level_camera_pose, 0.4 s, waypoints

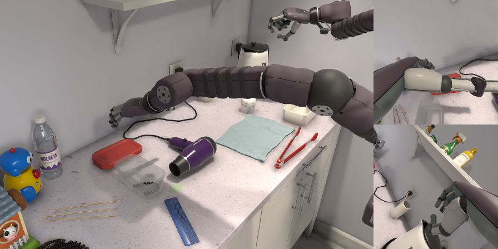R 353 381 1359, -56 76 33, -80 -60 1, 8, tips 16 24 122, 16 60 123, 7 35 79, -9 32 70, -22 32 62. L -148 551 908, -10 96 27, 90 20 -38, 114, tips 113 22 92, 22 -119 138, 4 -126 140, -13 -115 134, -27 -88 120. Camera 689, 0 51 86, 100 0 0
R588595590444576533420440501008t500500500i500500500m500500500r500500500l500500500 L463638477490596527590520462114t500500500i500500500m500500500r500500500l500500500

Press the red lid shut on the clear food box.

R604593594435575507428435525008l500501500 L460652485482596521590525464114t511494486r500494500l500492501
